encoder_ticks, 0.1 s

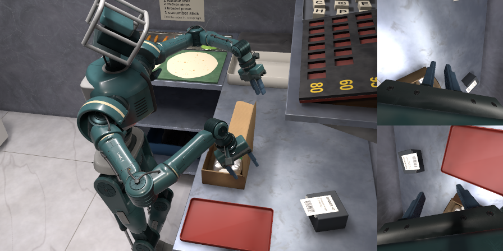R joints 77 49 -68 106 -113 84 -63, 538 -200 1114, 45 11 -89, -78 -44 -45, 73. L joints 83 61 -75 103 77 -75 103, 540 283 1112, 43 -12 -89, 77 -47 43, 21. Torso joints 491. Base. Camera 651 -1216 2128, -22 75 -62, 97 24 -6
2928,2605,1276,3260,767,2999,1326,73,2989,2742,1194,3223,2923,1192,3216,21,491,0,0,2048

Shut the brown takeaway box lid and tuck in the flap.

2919,2580,1268,3234,725,2968,1331,86,2976,2715,1193,3191,2890,1228,3221,57,491,0,0,2048
